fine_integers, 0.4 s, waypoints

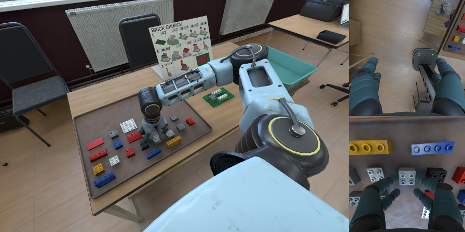R 408 -225 26, 8 -2 -100, 23 97 0, 29, tips 19 -22 132, 19 24 131, -19 22 131, -19 -23 131. L 397 339 314, 0 0 -100, 0 -100 0, 112, tips 19 66 131, 19 -66 131, -19 -66 131, -19 66 131. Head -44 50. Camera 108 -53 556, 46 -45 -77, -70 -72 0
40797,-22515,2649,3533,30366,-151,2948,1902,-2208,13157,1857,2360,13101,-1857,2243,13128,-1857,-2258,13121,39685,33881,31429,31413,5,-34,11170,1856,6610,13104,1857,-6608,13104,-1857,-6608,13104,-1857,6614,13101,-7692,8728

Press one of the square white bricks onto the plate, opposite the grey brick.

40816,-22563,3017,3533,30366,-152,1041,1903,-18,12162,1857,-905,11628,-1857,-885,11600,-1857,861,11593,39693,33880,31427,31404,14,-38,11170,1856,6611,13104,1857,-6608,13104,-1857,-6608,13104,-1857,6614,13101,-7684,8729
